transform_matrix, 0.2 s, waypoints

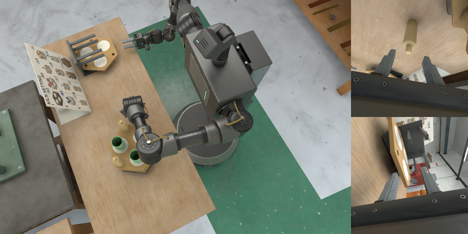R 381 -551 78, 99 -11 0, 0 0 100, 47. L 489 -100 149, 18 -38 -91, 91 42 0, 58. Base. Camera 420 487 1495, -11 -31 -94, -93 37 -2
right matrix: 0.111 0.002 0.994 0.381 0.994 -0.001 -0.111 -0.551 0.001 1.000 -0.002 0.078; gripper: 0.047
left matrix: -0.384 0.906 0.177 0.489 0.823 0.423 -0.380 -0.100 -0.420 0.000 -0.908 0.149; gripper: 0.058
base: 0.000 0.000 0.000

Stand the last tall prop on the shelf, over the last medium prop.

left matrix: -0.384 0.906 0.177 0.489 0.822 0.423 -0.381 -0.103 -0.420 0.000 -0.908 0.135
